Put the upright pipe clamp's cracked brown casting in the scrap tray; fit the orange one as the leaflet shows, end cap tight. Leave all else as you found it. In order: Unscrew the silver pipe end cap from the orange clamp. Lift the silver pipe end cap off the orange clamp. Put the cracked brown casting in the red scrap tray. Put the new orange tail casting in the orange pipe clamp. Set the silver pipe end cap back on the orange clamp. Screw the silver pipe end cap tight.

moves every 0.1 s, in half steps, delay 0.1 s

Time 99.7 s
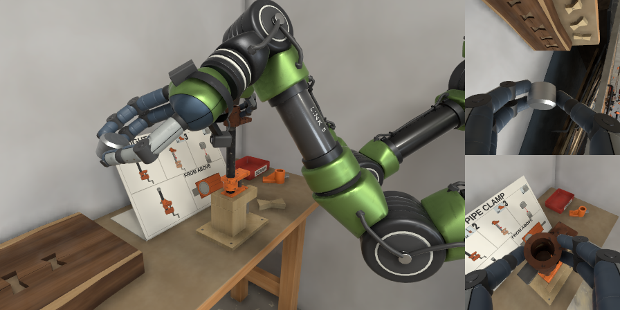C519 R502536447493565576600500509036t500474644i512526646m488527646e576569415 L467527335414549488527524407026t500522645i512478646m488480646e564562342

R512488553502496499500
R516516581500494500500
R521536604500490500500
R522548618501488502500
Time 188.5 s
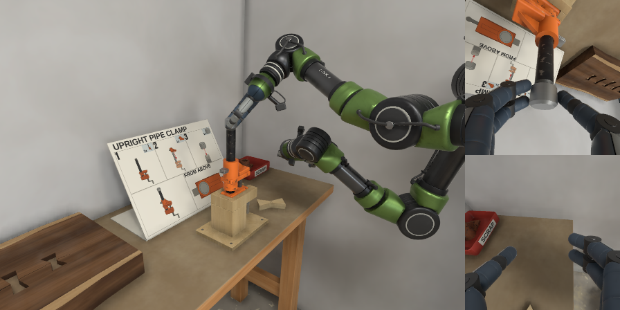C519 R562591498534553577591501459066t500458646i512541647m488541647e630608433 L503546449440579512480500402031t500525645i512478647m488477646e588532394

L501498496500506500500t500489497i500511497m500506498
L501498496502530499500t500488496m500507498
L500498492502556499500t500486496i500513496m500509498
L499498490502576499500t500484495i500515495m500510497
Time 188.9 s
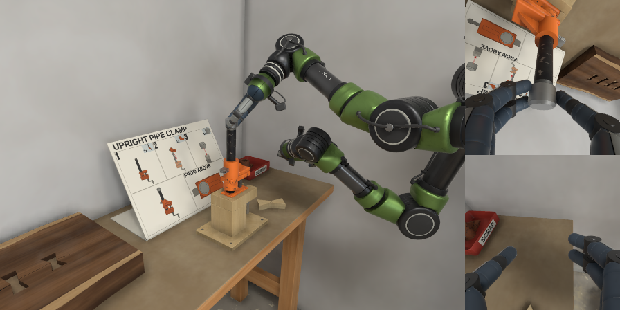C519 R562591498534553577591501459066t500458646i512541647m488541647e630608433 L503546449440579515476500403028t500523645i512478647m488479646e588534393

L498498486500598500500t500483494i500516495m500512497
L496498487501616502500m500512496
L494498487501632502500
L493498490501638502500t500485495i500515495m500511497
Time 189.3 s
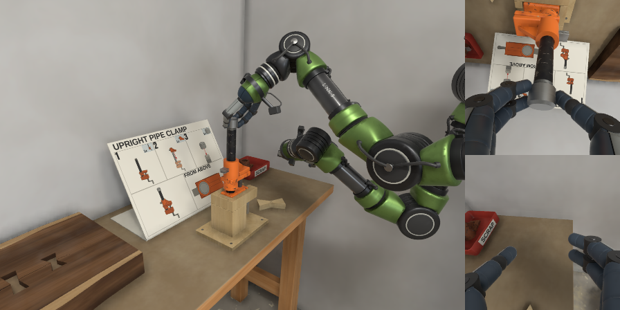C519 R562591498534553577591501459066t500458646i512541647m488541647e630608433 L502546448457580543431501428027t500522644i512478646m488479646e585551384

L492498492502640501500
L492498494502640501500m500510497
L493498496504626501500t500486496
L493496496504608501500i500514496
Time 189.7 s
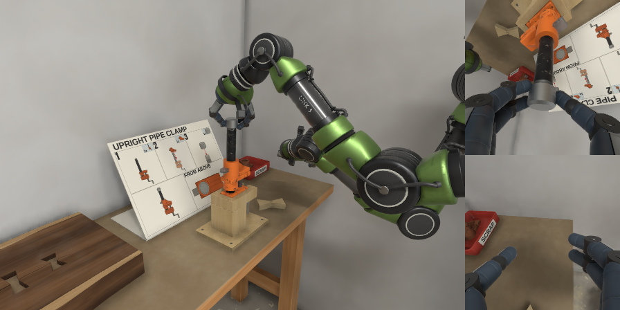C519 R561591498534553577591501459066t500458646i512541647m488541647e630608433 L502546448500580560400501498027t500523644i512478646m488479646e574553372

L495496497504592501500
L498496499504574501500
L499496498504546499500t500487496i500513496m500509497
L503496497502522499500m500508497
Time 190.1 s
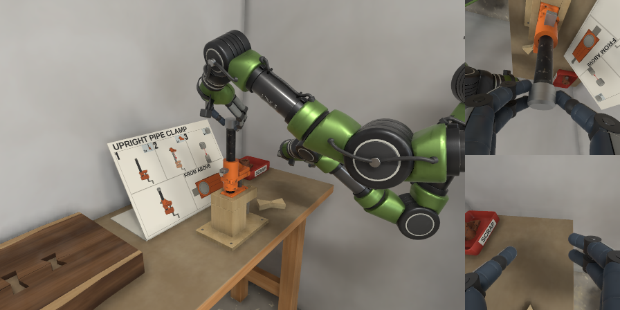C519 R561591498534553577591501459066t500458646i512541647m488541647e630608433 L501546448533579551415501553027t500523645i512478647m488479646e565537367

Lt500488496
Li500512496
L503496497
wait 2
L503496497502496501500t500489497i500511497m500507498
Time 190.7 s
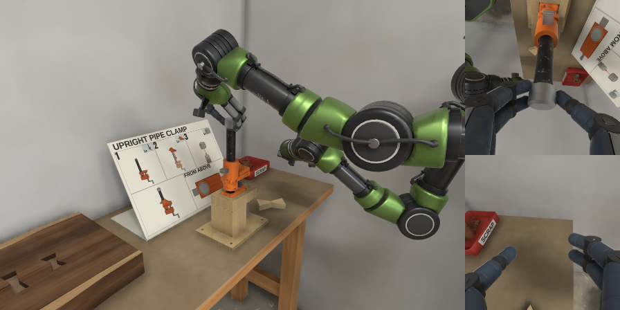C519 R561591498534553577591501459066t500458646i512541647m488541647e630608433 L501546448538579548421501561027t500523645i512478646m488479646e563531367

L505496496502488501500t500495499i500505499m500503499
L507496494500468500500t500501500i500499500m500499500
L509498495500444500500t500502500i500498500m500498500
L511498495500418500500t500503500i500497500m500497500
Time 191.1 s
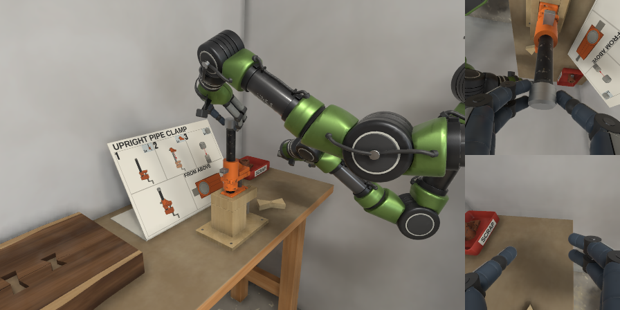C519 R561591498534553577591501459066t500458646i512541647m488541647e630608433 L501546448533579552415500552030t500525645i512477647m488478646e564536367

L513500496500398500500t500503500i500496500m500496500
L512498497500384500500
L512498499500378500500
L510498499500376500500i500498500
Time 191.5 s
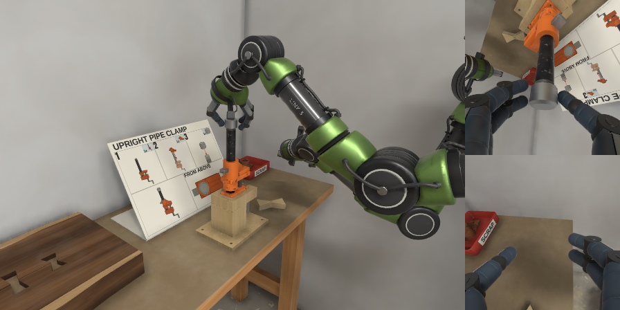C519 R562591498534553577591501459066t500458646i512541647m488541647e630608433 L502546448499579562400501498037t500528645i512473647m488474646e573553370

L511498501498376501500t500501500m500499500
L509498504498376501500m500498501
L509496504496378501500t500501500
L509496504496388501500
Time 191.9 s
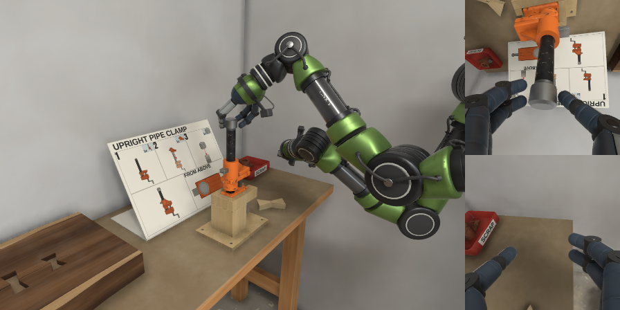C519 R562591498534553577591501459066t500458646i512541647m488541647e630608433 L502546448460579547425502433040t500529645i512472647m488472647e583555381

L507496504496398501500
L507498502498416501500
L506496498498444501500
hold
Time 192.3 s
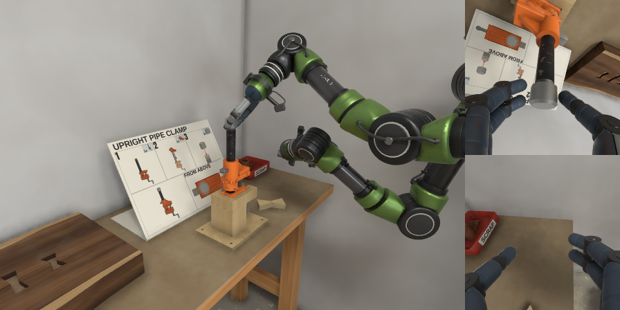C519 R562591498534553578591501459066t500458646i512541647m488541647e630608433 L502546449441579518473501404040t500529645i512472647m488471647e587539391

hold
hold
hold
hold
hold
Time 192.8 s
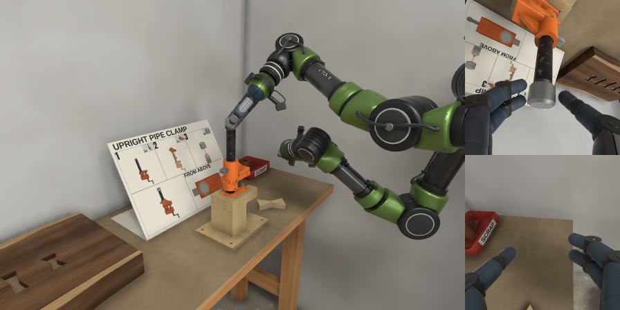C519 R562591498534553577591501459066t500458646i512541647m488541647e630608433 L503546448440579513480500402040t500529645i512472647m488471647e588533393

hold
L501500498
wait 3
L503498497t500495500i500505500m500506500
hold
